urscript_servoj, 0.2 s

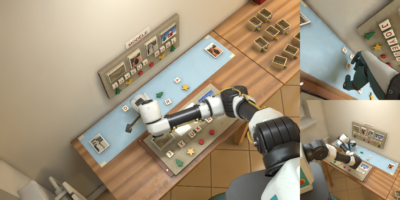R joints -7 46 99 8 -84 66, 348 -560 36, -19 -8 -98, 48 -88 -2, 25, tips 17 19 107, 17 74 108, 6 43 74, -10 40 66, -21 39 60. Torso joints 370. Base. Camera 342 76 1298, -2 -48 -88, -98 20 -8
servoj([-0.1199, 0.8059, 1.7258, 0.1390, -1.4745, 1.1553])
rq_move(190)
set_thumb([0.017, 0.019, 0.107])
set_index([0.017, 0.074, 0.108])
set_middle([0.006, 0.043, 0.074])
set_ring([-0.010, 0.040, 0.066])
set_little([-0.021, 0.039, 0.060])
set_torso([0.370])
set_base([0.000, 0.000, 0.0000])

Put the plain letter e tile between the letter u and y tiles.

servoj([-0.1181, 0.8097, 1.6242, 0.1241, -1.3668, 1.1483])
rq_move(189)
set_ring([-0.010, 0.040, 0.065])
set_little([-0.022, 0.040, 0.059])
set_base([0.000, 0.000, 0.0001])
